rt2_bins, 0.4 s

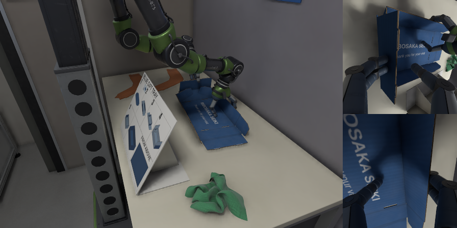R 517 -100 30, 23 -2 -97, 97 -8 23, 70, tips 0 -44 146, 12 43 147, -12 43 146. L 454 104 127, 3 -52 -86, -11 -85 51, 46, tips 0 31 145, 12 -32 147, -12 -31 146. Base. Camera -3 -937 625, 24 81 -53, 95 -30 -4

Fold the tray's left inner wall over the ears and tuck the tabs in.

0 128 128 128 128 128 128 99 128 128 128 128 128 128 128 128 128 130 157 126 109 125 126 165 128 128 128 128 128 127 128 128 128 128 128 128
